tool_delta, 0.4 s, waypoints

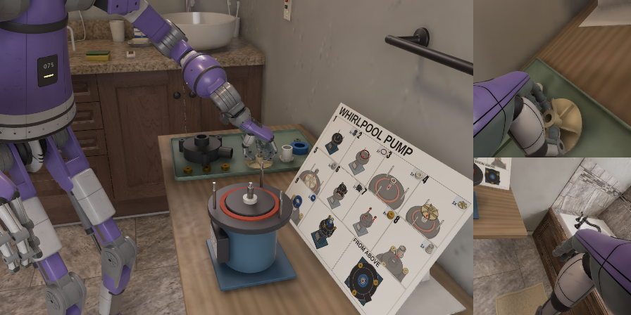R -325 374 479, 0 100 0, 85 0 -53, 96, tips 15 -12 123, 21 106 124, 4 106 125, -13 107 122. L 74 587 1133, 0 100 0, -100 0 5, 11, tips 17 -27 107, 18 -63 108, 7 -43 74, -10 -40 66. Base. Camera 596, 0 45 89, 100 -1 0

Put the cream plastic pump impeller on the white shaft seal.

L500500492500500500489t500492496i501509496m500500494r500500496 B500500500
